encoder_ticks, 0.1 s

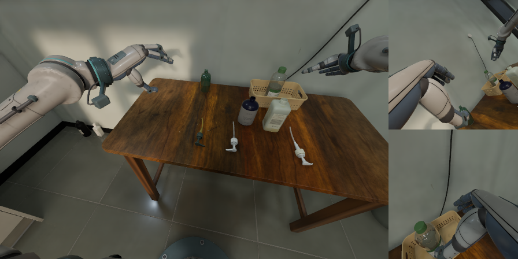R joints 146 33 5 64 -17 -27 64, 742 -432 229, 59 46 -66, 59 -80 -3, 93, tips 15 -8 122, 21 102 120, 4 103 123, -13 102 120, -28 100 99. L joints 106 81 101 122 -63 -30 6, 522 128 293, 52 -53 -67, -48 48 -74, 75, tips 15 -3 122, 21 -92 122, 4 -93 123, -12 -93 119, -28 -93 103. Torso joints 589. Camera 129 6 494, 68 5 -73, 7 -100 0
3710,2427,2100,2775,1849,1735,2774,93,15,-8,122,21,102,120,4,103,123,-13,102,120,-28,100,99,3249,2968,3195,3435,1328,1707,2113,75,15,-3,122,21,-92,122,4,-93,123,-12,-93,119,-28,-93,103,589

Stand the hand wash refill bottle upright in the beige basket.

done
